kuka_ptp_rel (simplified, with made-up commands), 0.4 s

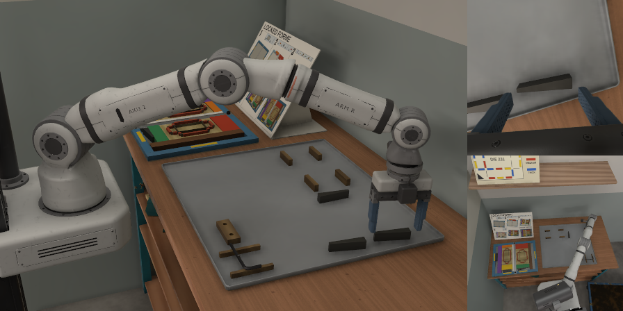R joints 34 61 48 0 71 -105, 667 -406 46, -1 0 -100, 95 -31 -1, 88. Torso joints 447. Base. Camera -35 -1199 692, 35 83 -43, 92 -39 -1

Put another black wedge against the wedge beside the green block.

PTP_REL {A1 0.00, A2 0.74, A3 0.30, A4 -0.01, A5 -0.97, A6 -0.50}
